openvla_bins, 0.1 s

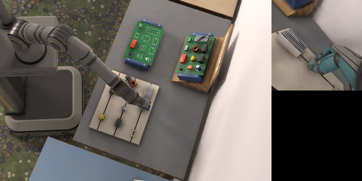R 33 75 1755, -4 35 94, 94 32 -8, 2, tips 13 28 104, 13 50 105, 6 36 61. Base. Camera 1687, 4 -34 -94

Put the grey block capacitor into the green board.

128 127 125 128 128 128 0 128 128 128 128 128 128 128 128 127 128 128 128
